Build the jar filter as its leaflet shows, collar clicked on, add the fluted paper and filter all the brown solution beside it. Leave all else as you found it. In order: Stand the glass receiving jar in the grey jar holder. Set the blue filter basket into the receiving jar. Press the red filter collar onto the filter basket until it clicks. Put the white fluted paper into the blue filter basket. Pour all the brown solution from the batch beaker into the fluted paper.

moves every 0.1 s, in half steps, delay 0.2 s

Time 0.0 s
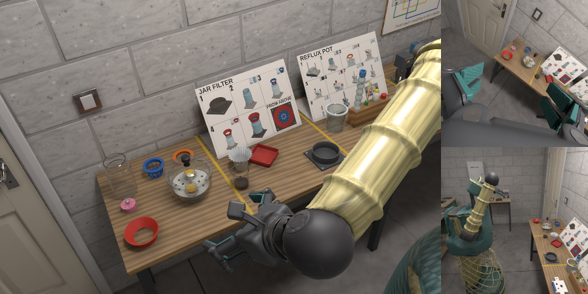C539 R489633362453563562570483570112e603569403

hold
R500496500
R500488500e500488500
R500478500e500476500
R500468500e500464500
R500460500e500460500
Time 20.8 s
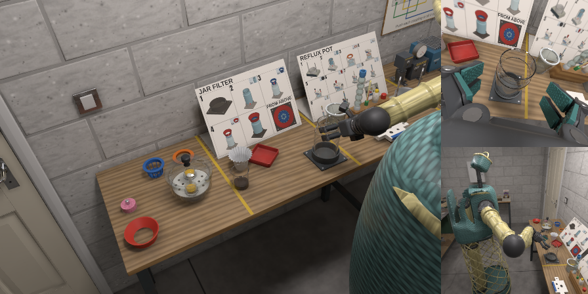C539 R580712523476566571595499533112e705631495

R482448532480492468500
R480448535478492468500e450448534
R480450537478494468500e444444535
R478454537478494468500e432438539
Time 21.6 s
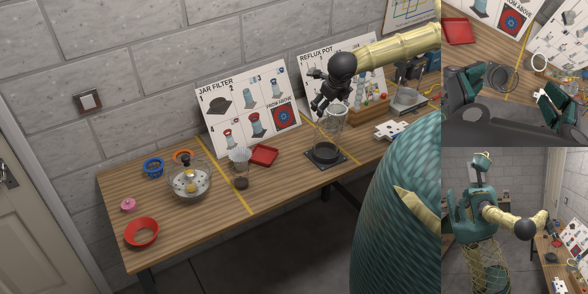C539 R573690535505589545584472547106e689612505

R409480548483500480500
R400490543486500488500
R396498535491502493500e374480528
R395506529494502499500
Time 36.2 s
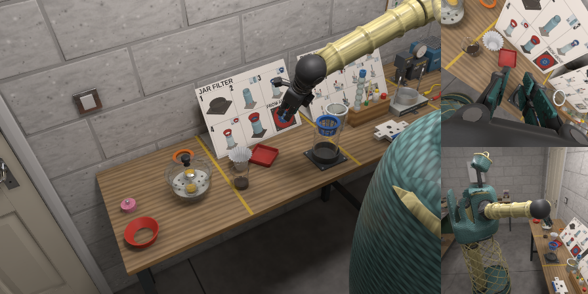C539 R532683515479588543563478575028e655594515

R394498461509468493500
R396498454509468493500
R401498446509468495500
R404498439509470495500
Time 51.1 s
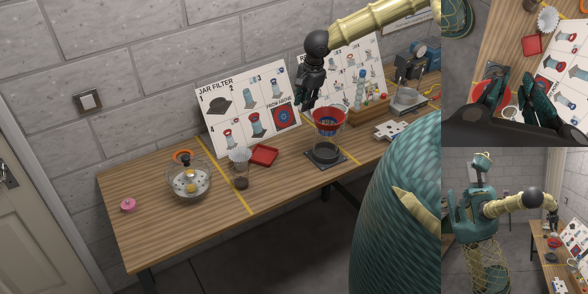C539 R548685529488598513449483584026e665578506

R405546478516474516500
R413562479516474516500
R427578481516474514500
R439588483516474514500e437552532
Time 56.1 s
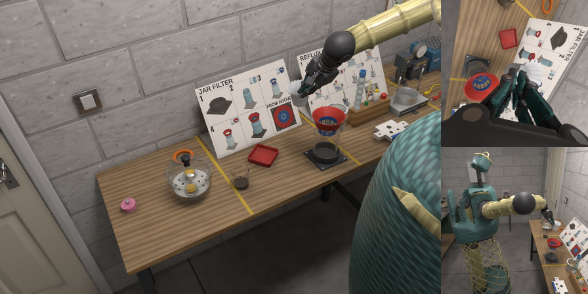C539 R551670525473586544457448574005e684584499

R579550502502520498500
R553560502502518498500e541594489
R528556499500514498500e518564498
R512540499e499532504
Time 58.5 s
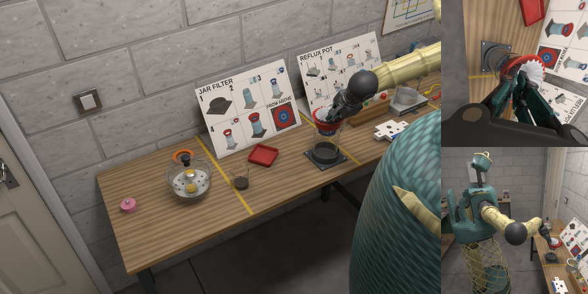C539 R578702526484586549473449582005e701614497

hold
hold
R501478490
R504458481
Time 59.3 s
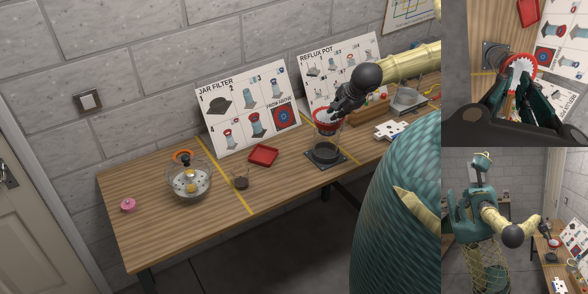C539 R578693523483586548474449582020e705616494

R408498473484504520500
R400498470483506522524
R397500468481506525500
R396500471481506525523
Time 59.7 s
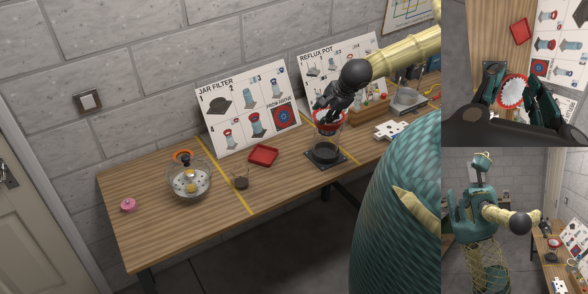C539 R563690517475587542483453587050e694603500

R398506470481506527500e424486534
R398514470481506527516e426500533
R402530472479506529500e432518535
R408544475479506529505e440538536
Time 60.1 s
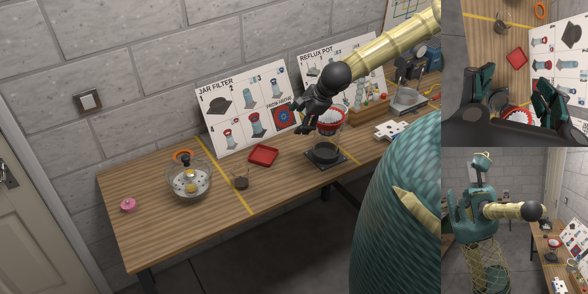C539 R541691511461586532495463593084e675593508

R420562476479506529500e450558534
R431576480479506529500e454560532
R443588483481506529500e451552528
R450590486483506528500e451554524
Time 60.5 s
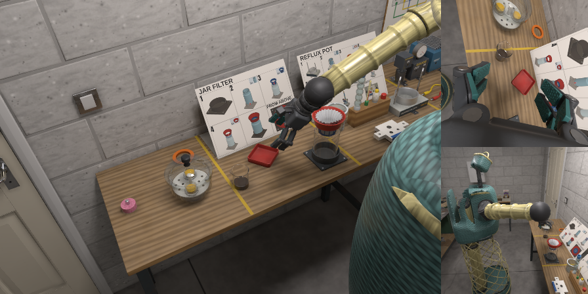C539 R524699507449583524505475597096e660599516

R454592484483506526500e457566524
R458588485483506524500e466582520
R466574488486504520500e482586514
R477556491490504515500
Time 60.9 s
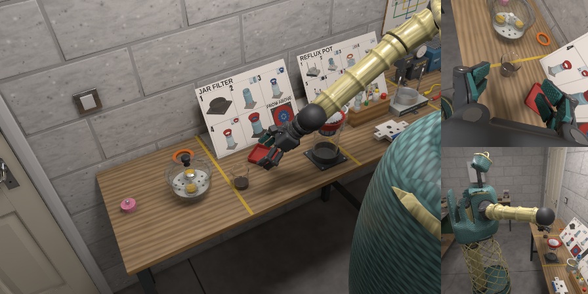C539 R511720503433573516514492599096e648611521

R487532494493502511500
R494514497
R498504498
hold
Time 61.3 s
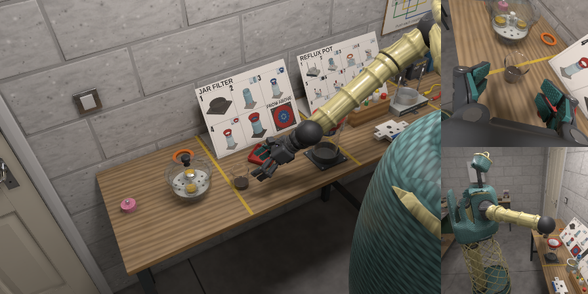C539 R507730502427567512517500599096e645626523

hold
hold
hold
R482516500
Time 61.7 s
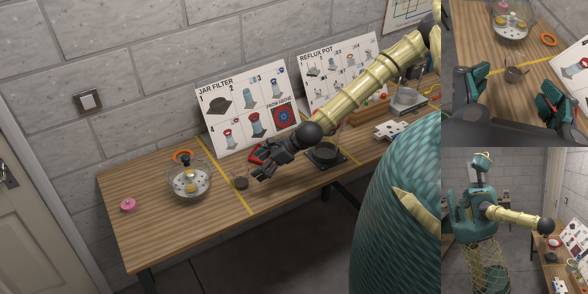C539 R506731502427567512517500599096e645627523

R464532504
R450546506
R447548509
R450544506
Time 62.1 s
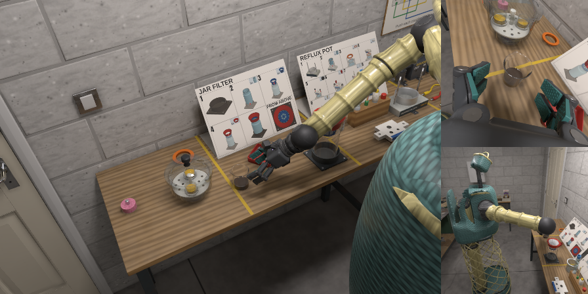C539 R503734502427567512516500599096e641630524

R458536505
R466530504
R472522503
R486512502
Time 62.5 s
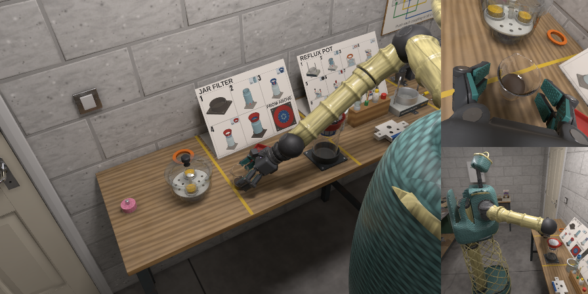C539 R492745504427567512516500599096e630637525

hold
hold
R500500498500500500460
R498500498500500500460
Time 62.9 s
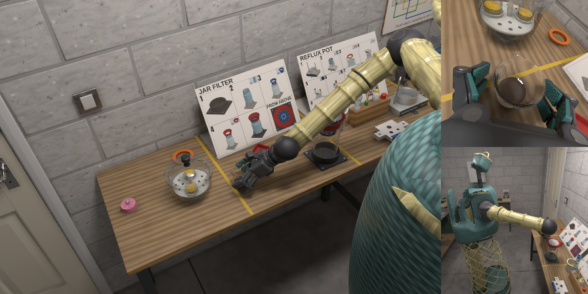C539 R489747505427567512517500599096e626640525

R500500500500500500460
R500500500500500500474
hold
hold
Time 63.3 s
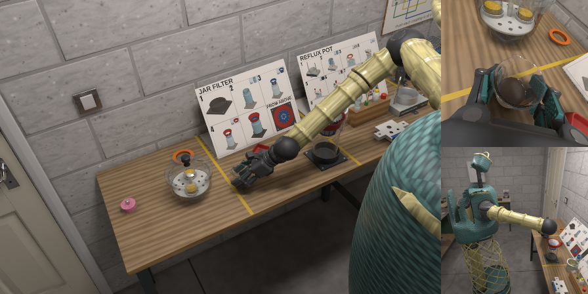C539 R489747505427567512517500599061e626640525

hold
hold
R500472498
R500442498
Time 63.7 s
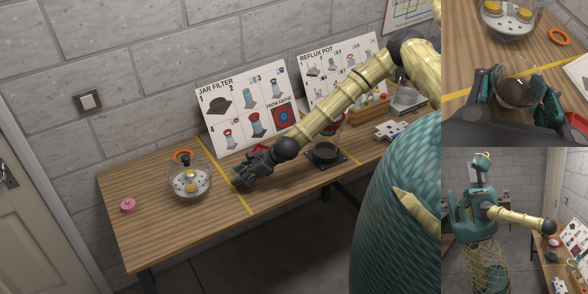C539 R489747505427567512517500599061e626640525

R502412500
R506398501
R519392506
R531396510
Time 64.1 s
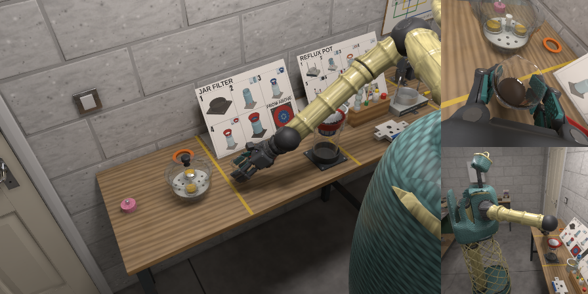C539 R489734505426567512517500599061e627631526

R540400513
R544402515500502500500
R548402516
R552406516e573422469
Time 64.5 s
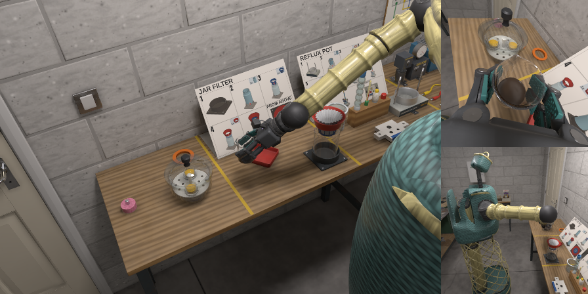C539 R495714506426566512517500599061e636612523

R563414520500502498500e588444465
R575426523e606470463
R586444530e618490459
R594462531e626514456
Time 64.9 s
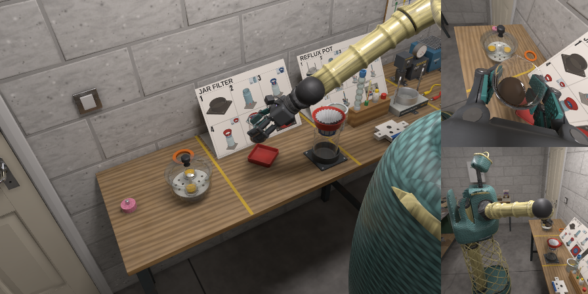C539 R507695510427567513518500598061e653597517

R597480532500502500500e623534453
R599490532e623550449
R599498532501502496500e616558447
R599500532501502492500e610570444
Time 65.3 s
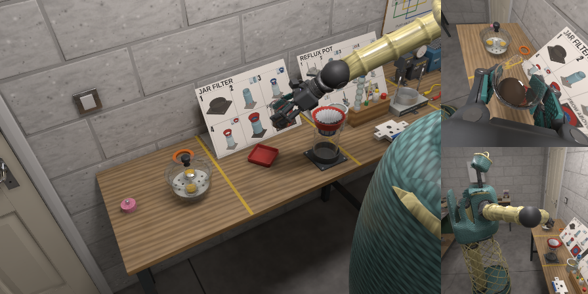C539 R529686517427566514519500598061e679599507

R597502532502502486500
R592502529502500482500
R590500527503500475500
R590502527504500467500
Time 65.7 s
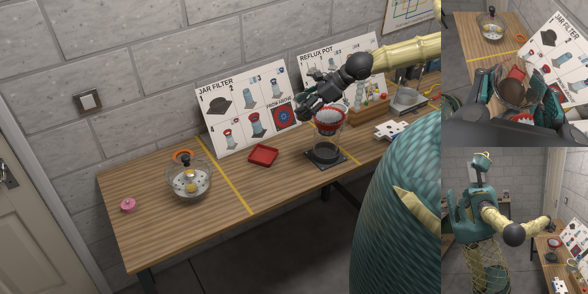C539 R551686524431571515519497598061e703615495

R590502529503502461500
R586502528503502461500e514530486
R584502526505502461500
R590504527507502457500
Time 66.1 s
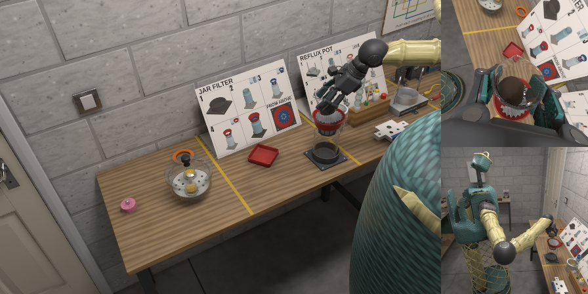C539 R570686530449584517518491598061e714637486

R582510524505502457500
R565528522505500459500
R549540518506500463500
R533542510505502471500
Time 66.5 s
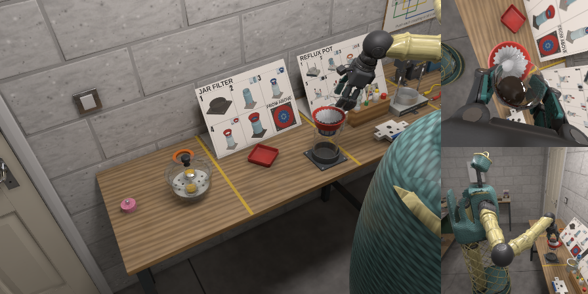C539 R587688535474594521515483597061e716640484

R521530503502502480500
R510518501501500490500
R504506500501500496500
R502502500
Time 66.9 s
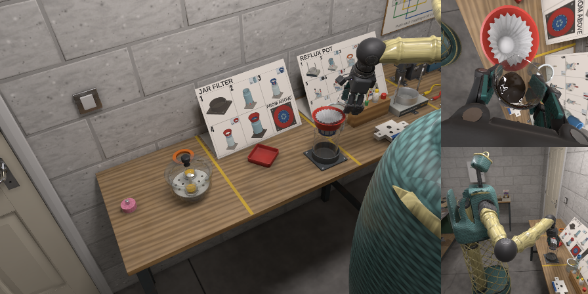C539 R593695537491597523512479597061e713633487

hold
hold
hold
R498498498500500498500
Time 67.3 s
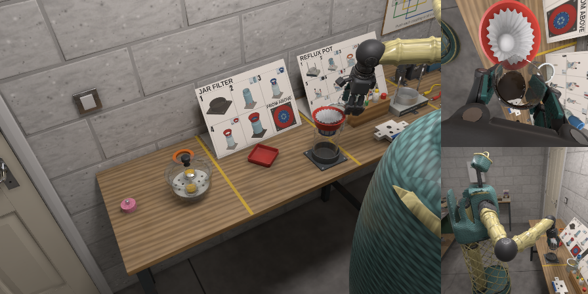C539 R594697537493597523512478597061e713632488

R498498498501500490500
R498498498502500482500
R496496499503500475500
R496494497503500473500
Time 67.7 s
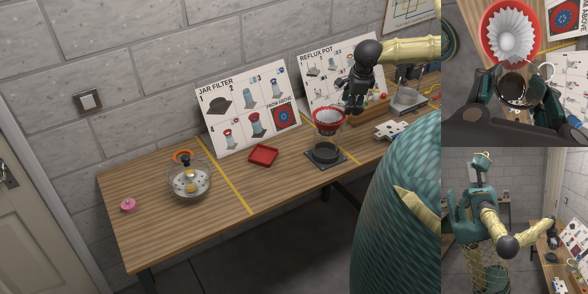C539 R594697537497597524511477597061e711629489

R496492497503500473500e438428538
R498492498503500475500e443438531
R498494500503500477500
R498494500502500482500
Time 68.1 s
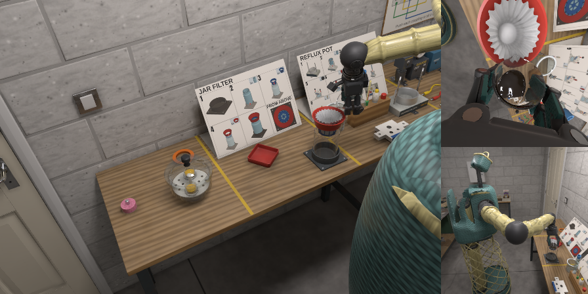C539 R593696537516595526506473596061e700613497

R498494498502500484500
R498494496502500486500
R500494496502500486500
R500496498501500488500
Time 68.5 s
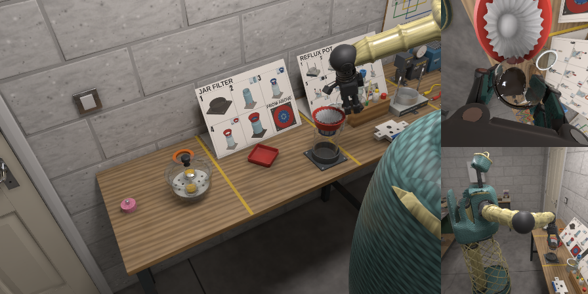C539 R593695537528592527502471596061e690603502

R498496498501500488500
R498496498502500486500
R496496499502500486500
R496496499502500486500
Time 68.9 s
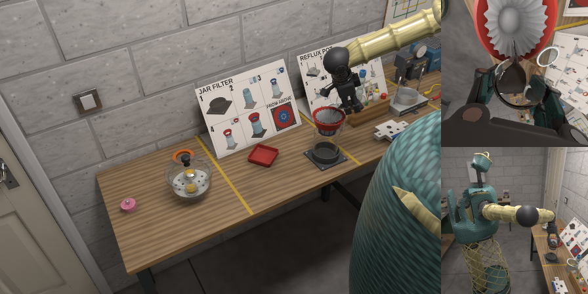C539 R593694537536589528500470596061e683597505

R498494498502500486500
R498496498502500488500
R496496499501500488500
R496496499500500486500
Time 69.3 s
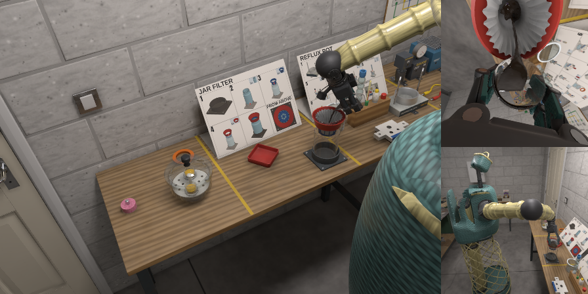C539 R593694537545584529496469595061e674592507

R496496499502500486500
R496498499502500486500
R496496499502500488500
R496496499502500488500
